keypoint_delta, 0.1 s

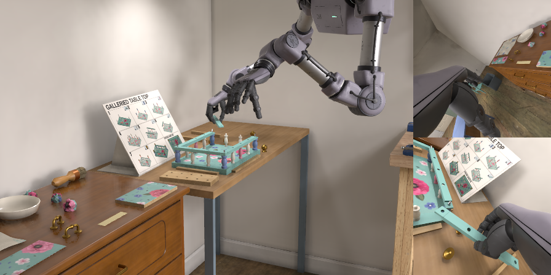R 42 495 2443, 1 100 1, -98 2 -18, 14, tips 15 31 124, 22 60 126, 5 60 125, -12 41 57, -27 36 54. L 107 288 1540, -4 93 -35, 77 26 59, 96, tips 15 12 123, 26 -105 124, 5 -106 125, -16 -106 122, -40 -102 103. Base. Camera 604, 0 23 97, 100 1 0

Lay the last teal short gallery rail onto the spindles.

R513498467485500501515500499t505530488i499482493m500487494r500500500l500500500 L500500500 B500500500
